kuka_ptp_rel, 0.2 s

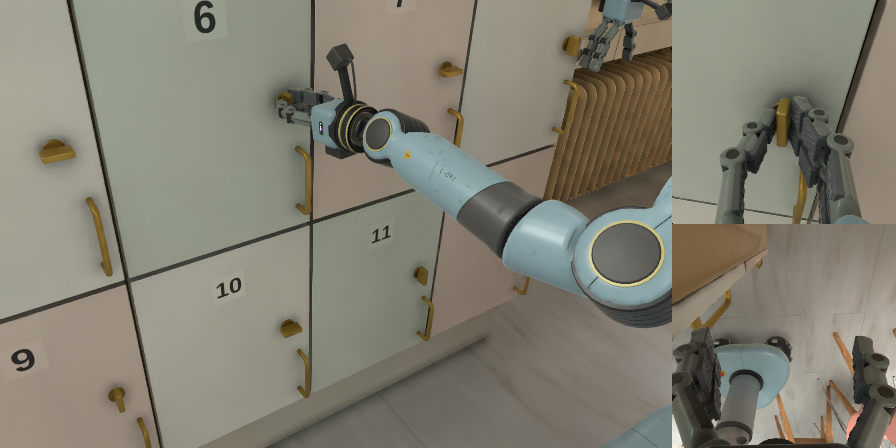R joints 55 0 63 0 -113 0, 629 -241 838, 0 0 -100, 0 -100 0, 104. L joints 10 43 88 15 -13 -152, 640 535 892, 98 13 -12, 13 -99 0, 11. Torso joints 362. Camera -114 946 1241, 69 -47 -55, -54 -84 3

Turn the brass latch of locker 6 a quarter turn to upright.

R: PTP_REL {A1 -0.03, A2 0.04, A3 0.06, A4 0.03, A5 -0.03, A6 0.00}
L: PTP_REL {A1 -0.08, A2 -0.03, A3 0.15, A4 0.30, A5 0.07, A6 -0.03}
L: GRIP(0.0)
